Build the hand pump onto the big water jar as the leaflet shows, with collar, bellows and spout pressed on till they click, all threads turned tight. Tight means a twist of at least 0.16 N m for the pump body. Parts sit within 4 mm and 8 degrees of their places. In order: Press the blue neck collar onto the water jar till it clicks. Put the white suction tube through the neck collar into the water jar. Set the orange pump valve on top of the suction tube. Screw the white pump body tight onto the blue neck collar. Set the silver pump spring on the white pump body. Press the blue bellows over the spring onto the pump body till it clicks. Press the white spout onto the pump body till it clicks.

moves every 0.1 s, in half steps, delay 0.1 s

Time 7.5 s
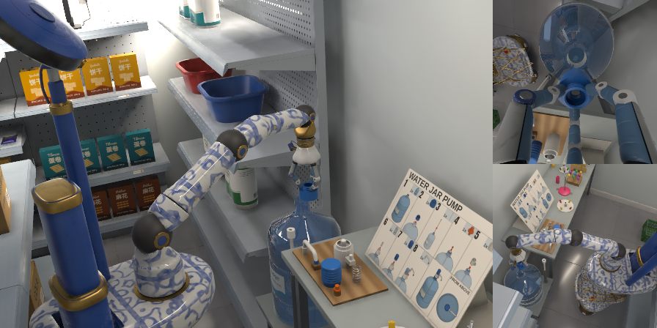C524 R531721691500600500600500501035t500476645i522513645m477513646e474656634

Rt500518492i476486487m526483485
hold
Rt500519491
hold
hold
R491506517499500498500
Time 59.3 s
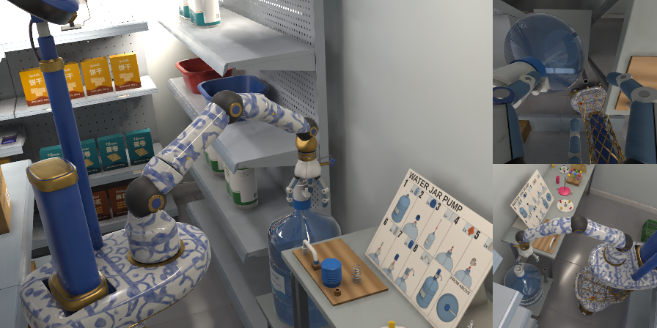C524 R530727676498600500482500402109t500435646i553531647m447531647e473626633

R523460517i490494500m510495500
R520452507499496498500i490494500m510495500
R512456489497494495500i490494500m510494500
R506470465497492490500i490494500m510494500
R503488436494488485500i489494500m510494500
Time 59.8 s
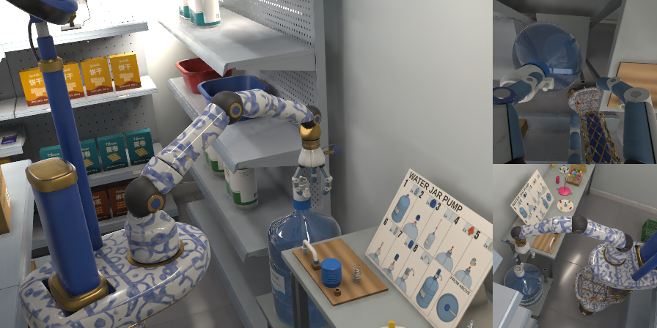C524 R534717677500600499486499401086t500437646i538522647m461523647e473626633

R505498410491484480500t500503500i494497500e471436464
R505504394490482474500t500520499i486492495m514491495e467434461
R506508387489480472500t500507500i498499500m502499500
R505508385489480472500t500508500i499499500m502499500
R505508385487480473500t500506500
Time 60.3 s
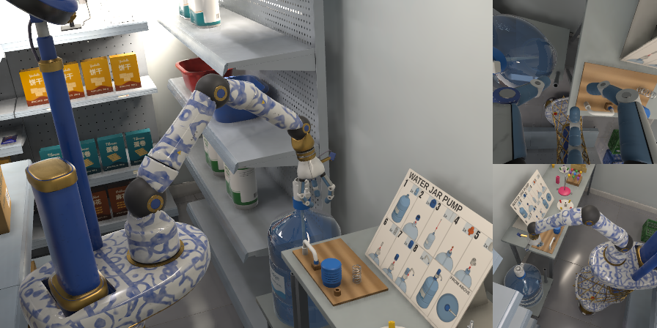C524 R536718652522597493501493400059t500449646i526515645m473515645e466611625

R507508384486480471500t500512500
R507508384488480470500t500512500
R507508384488480470500t500512500
R507508386487480473500t500510497i486492495m514492495
R506512387487478473500t500527490i466481481m534480481
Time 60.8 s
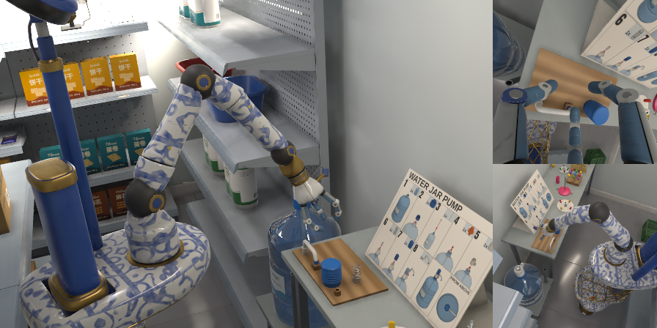C524 R538720622547588491516481403051t500463646i528516646m472516646e458603621

R506516387488478470500t500502501i502501501m498501501
R505520394489480472500t500497503
R508522407488482475500e537574562
R506522428491486480500e539568545
R504516454494490485500
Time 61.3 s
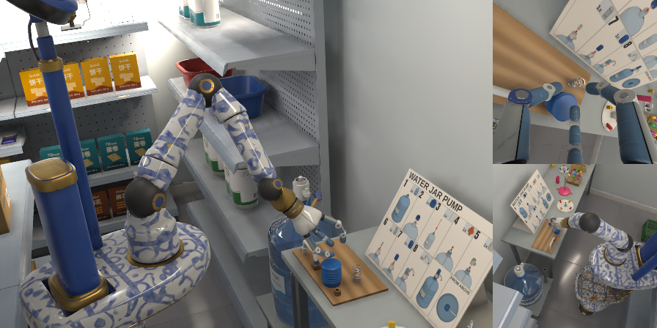C524 R540725595567574493527468409044t500469647i526515646m474515646e460612633

R501508477t500499500
R501504493
hold
R501500502
hold
hold
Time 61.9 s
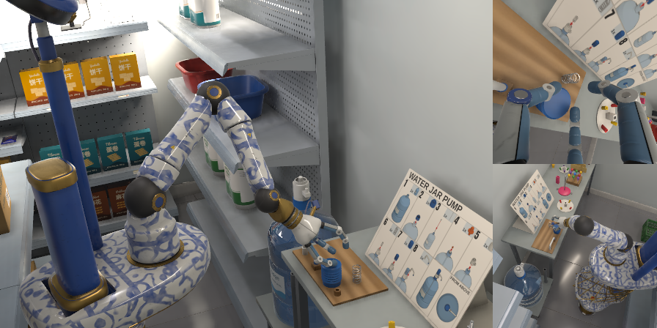C524 R540726591570571494528465411048t500468647i528516647m472516647e465619636

hold
R513510499
R527520499
R541530500
R546534500499500498500
R543534499
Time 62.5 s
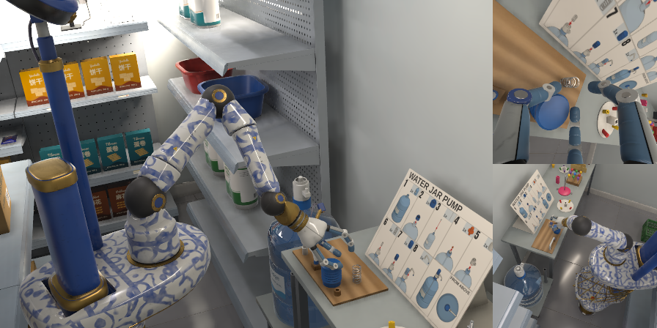C524 R545730591570571494528465410048t500468647i528516647m472516647e469623636

R536528498e526536502
R527522499e521528500
R521516497e515520498
R512510498e510512497
Re503504498
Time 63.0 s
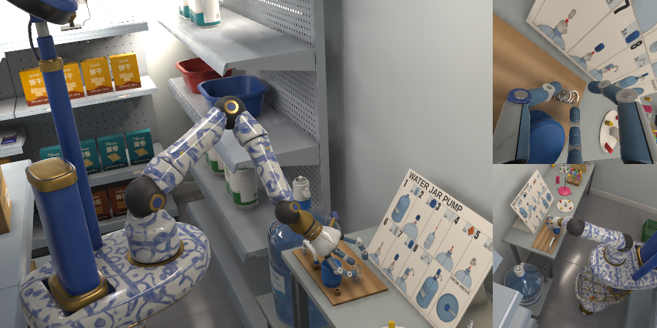C524 R554737590571570494527464411048t500468647i528516647m472516647e475631635

hold
hold
Rt500511500m509495500
hold
hold
hold
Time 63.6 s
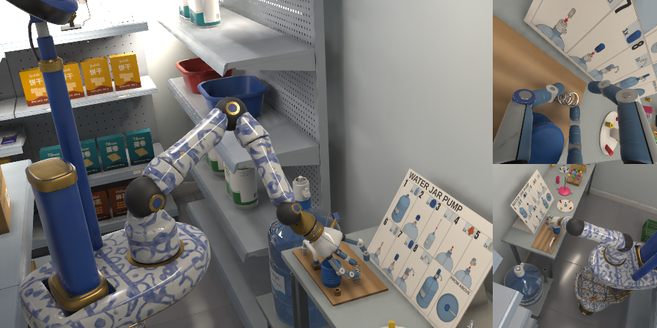C524 R555737590571570494527464411039t500475647i528516647m478513647e476632635

Rm502499500
Rt500502500m503498500
Rm504497499
Rt500503499
Rt500503499m504496498
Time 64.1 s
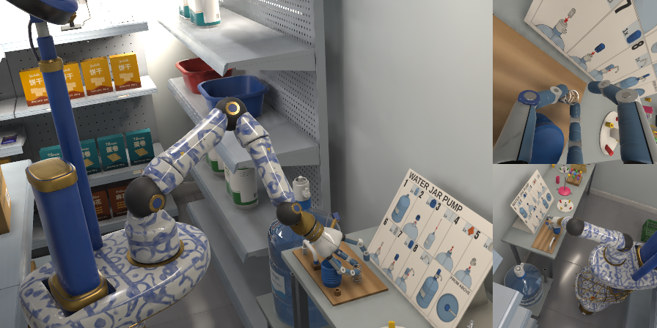C524 R555737590571570494527464411034t500479647i528516647m482511647e476632635

Rt500504498
Rm504495497
Rm503495497
R500496500
R500478500
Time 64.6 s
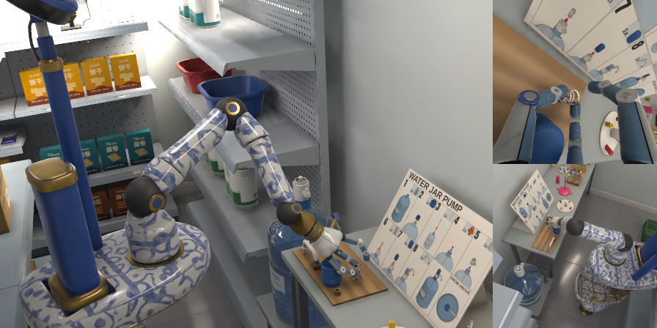C524 R555737590571570494527464411033t500479646i528516647m483511646e476632635

R500456500
R499430503e469436481
R498412508500498500500e456422474
R491412530500490500500e446418473
R484424553500484500500e442426478
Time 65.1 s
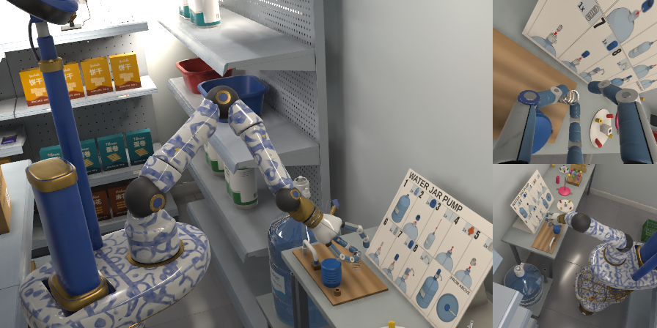C524 R555724591571570494528464411033t500479646i528516647m482510646e470620631

R477444577498478501500e440444490
R471460596498474501500e442458498
R469474604501472502500e449470503
R470482606501472502500
R468486607500472500500
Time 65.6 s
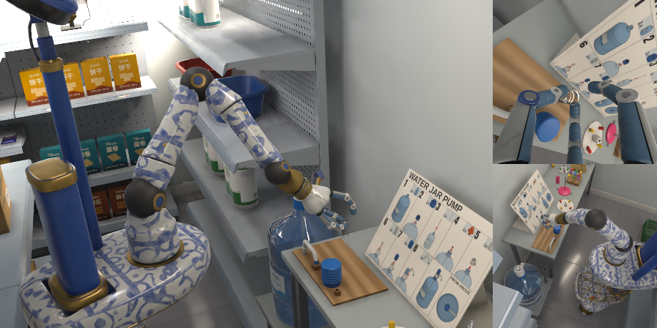C524 R548710612571570508545464418033t500479646i528516647m482511646e455606629

R468486607500472500500
R468484607502472499500e467486502
R470484606503472501500e470488503
R470486606501472502500
R469486604500472500500
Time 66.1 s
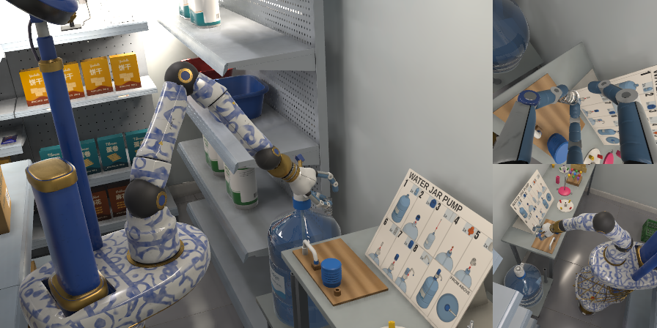C524 R540707640566570526564464432033t500479646i528516647m482510646e445602631

R468484607500472500500
R468484607501472502500
R470484606501472502500e493496499
R471484603502474499500e493500504
R469486600502474499500e501502502
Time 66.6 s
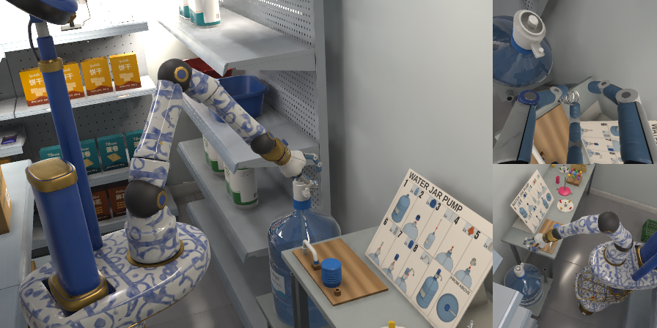C524 R532703668558571541579465450033t500479646i528516647m482510646e441600630

R473486591502476499500e508502498
R481490568501482502500e508502498
R488494544501488502500e508502498
R495496519
hold
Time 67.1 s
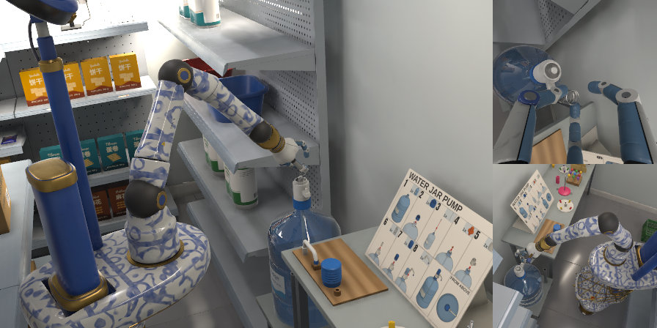C524 R525700689549571551587465464033t500479646i528516647m482510646e442600630

hold
R500500500
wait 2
R498504517
R496508534502498499500
R493510550
